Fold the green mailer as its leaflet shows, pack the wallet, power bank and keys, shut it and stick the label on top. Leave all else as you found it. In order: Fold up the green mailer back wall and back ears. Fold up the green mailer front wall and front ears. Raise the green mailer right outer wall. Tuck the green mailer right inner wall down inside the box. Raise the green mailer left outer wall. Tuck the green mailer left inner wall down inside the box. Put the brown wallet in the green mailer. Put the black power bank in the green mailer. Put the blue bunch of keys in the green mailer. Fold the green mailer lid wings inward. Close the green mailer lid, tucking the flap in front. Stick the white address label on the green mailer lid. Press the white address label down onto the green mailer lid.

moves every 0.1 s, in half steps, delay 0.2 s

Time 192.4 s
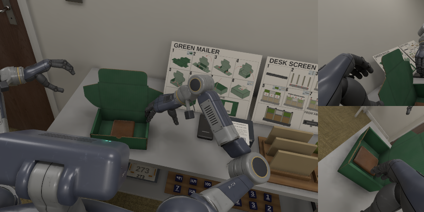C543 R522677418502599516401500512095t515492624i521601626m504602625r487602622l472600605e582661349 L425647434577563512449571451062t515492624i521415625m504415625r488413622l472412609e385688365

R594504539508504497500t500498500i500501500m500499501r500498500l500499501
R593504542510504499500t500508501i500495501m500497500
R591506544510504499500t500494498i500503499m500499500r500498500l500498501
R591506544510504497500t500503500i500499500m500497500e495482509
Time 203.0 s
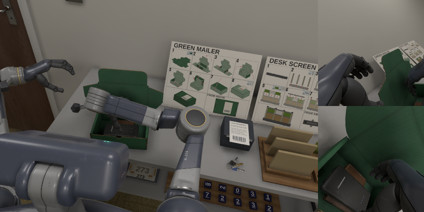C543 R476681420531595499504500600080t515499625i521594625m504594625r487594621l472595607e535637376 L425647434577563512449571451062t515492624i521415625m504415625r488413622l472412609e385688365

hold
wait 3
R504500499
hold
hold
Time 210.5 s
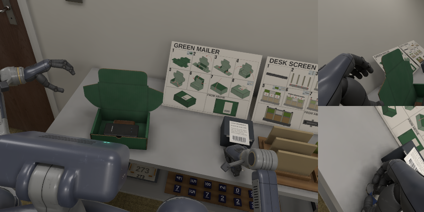C543 R584707388510599503476499597016t517525607i517569607m506544575r490540567l478539559e590686291 L425647434577563512449571451062t515492624i521415625m504415625r488413622l472412609e385688365

R499504496t501503500
Rt500499500i500500501
Rt500501499i500499499m500500499r500500499
Rt500503498i501496498m500500497r500500497l501500498
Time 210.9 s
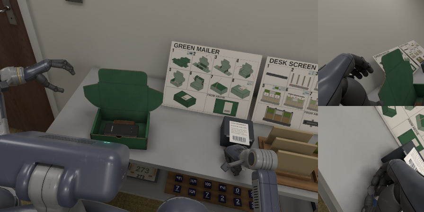C543 R584707388510599503476499597012t517527607i517565608m506543575r490540567l478539559e590686291 L425647434577563512449571451062t515492624i521415625m504415625r488413622l472412609e385688365

Rt501506498i501494498
Rm500500497r500500497l501501497
Ri501494499m500500497r500500497
Rt500505499m500500497r500500497l501500498
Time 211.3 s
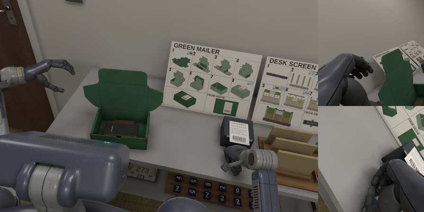C543 R584707388510599503476499597011t518528606i518564606m506544572r490540564l479540557e590686290 L425647434577563512449571451062t515492624i521415625m504415625r488413622l472412609e385688365

Rm500500497r500500497l500500498
Rm500500497r500500497l500500498
R500502498
R500496498m500500497r500501497l500501498
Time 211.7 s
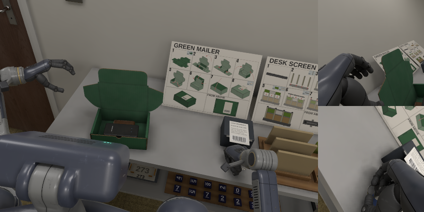C543 R584707388510599503476499597010t518529606i518564607m506544568r490540561l479540555e590686290 L425647434577563512449571451062t515492624i521415625m504415625r488413622l472412609e385688365

R500488498
R500482498t500506498i501492497m500500497l500501498
R500474498
R500460498t500504499i501494498m500501498r499501499e513472506
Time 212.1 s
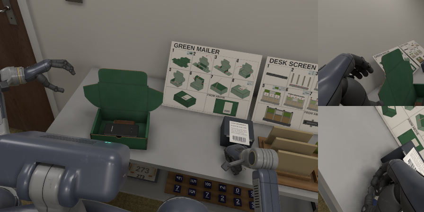C543 R584705388510599503476500597010t518529606i518564608m506544565r490541558l478541552e590685291 L425647434576563512449571451062t515492624i521415625m504415625r488413622l472412609e385688365

R498444498500498500500t500502499i501496498m500501500r499502500e518462510
R500422498500492500500m500501502l500500501e521452519
R498406498500488500500m500500503r500500502e522444527
R486398502500486500500l501499502e522436529
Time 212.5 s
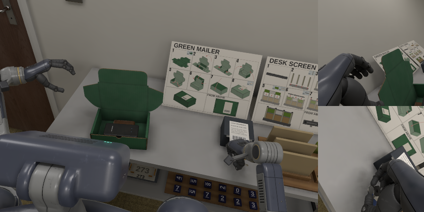C543 R584696388510599503475500597010t518529606i518564609m506545563r490542557l478541551e593680292 L425647434576563512449571451062t515492624i521415625m504415625r488413622l472412609e385688365

R471404506500484500500i500495497
R441430514500480500500t499503499i501494497l501500500
R414460522500476500500i501493497m500500499r500501498
R401482528500476500500t499504499m500500498l500501498e502480558
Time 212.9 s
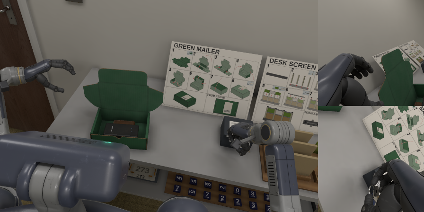C543 R580675389510599504464500593010t518529606i517564608m506544566r490542559l479541553e597667298 L425647434576563512449571451062t515492624i521415625m504415625r488413622l472412609e385688365

R399494528500478500500t500505498i502492496r500501498e500482555
R399500526500478500500t500504499i501493496m500501498r500501498e496488559
R397500527500478500500t500502499i501495497e491488568
R397498527500478500500t499501500m500500501r500500501l500500501e489486568
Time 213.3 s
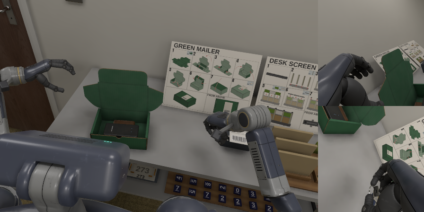C543 R559672395509599505448500586010t517529606i518564608m506544564r490542557l478542551e598662310 L425647434576563512449571451062t515492624i521415625m504415625r488413622l472412609e385688365

R399498528500478502500m500499502r500499502l500499502e484486571
R399500528500478502500m500499503e478488574
R399498528502478500500r500499502e471484579
R399498526502478500500e465488580
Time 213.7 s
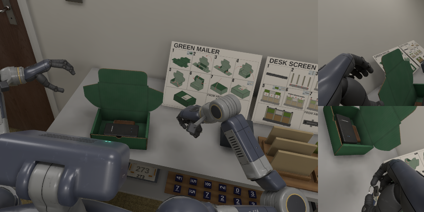C543 R536672401508599506435500576010t517529607i518564608m506544565r490542558l478541553e595658326 L425647434576563512449571451062t515492624i521415625m504415625r488413622l472412609e385688365

R399498526500478502500t500502499e458488578
R399498528500478502500e452488577
R399500526502478500500e448486574
R399498526502478500500e439484571
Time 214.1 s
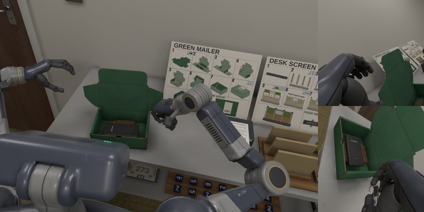C543 R514672408506600508423500564010t517529607i518564608m506544566r490541559l478541553e587655343 L425647434576563512449571451062t515492624i521415625m504415625r488413622l472412609e385688365

R399498528502478502500e433490570
R401498528500478502500e428492565
R403498526500478500500t500503499r500500499e425492559
R416500522502482500500i501494497m500500499r500501499l501500499e436496545
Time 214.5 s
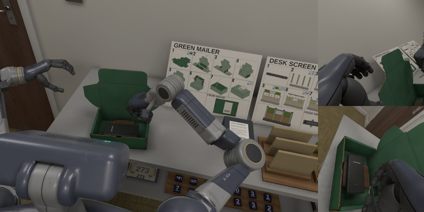C543 R491672414505599509413500550010t517529607i518564608m506544566r490541559l478541553e574652358 L425647434577563512449571451062t515492624i521415625m504415625r488413622l472412609e385688365

R435498515502486502500t500504498i501493496m500500498r500501498l501501499e450496531
R467498507i501494497m500500497l500501498e472500516
R490498501t500503499m500501498r499501498
hold
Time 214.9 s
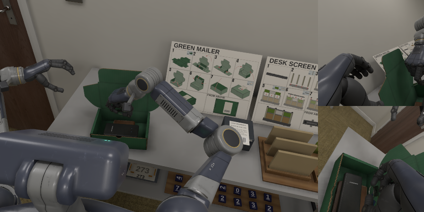C543 R475672418504599509408500538010t517529607i518564608m506544565r490542558l479541552e560650369 L425647434577563512449571451062t515492624i521415625m504415625r488413622l472412609e385687365

Rt500502500i500496498m500500501r499500500l501500501
Rm500499502r500499502l501499502
Rt500502499
R504500497m500500502
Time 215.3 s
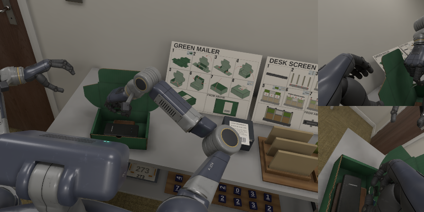C543 R474672419504599510408500538011t517529607i518564608m506545564r489543557l478542552e559650369 L425647434577563512449571451062t515492624i521415625m504415625r488413622l472412609e385688365

hold
hold
hold
R502522498
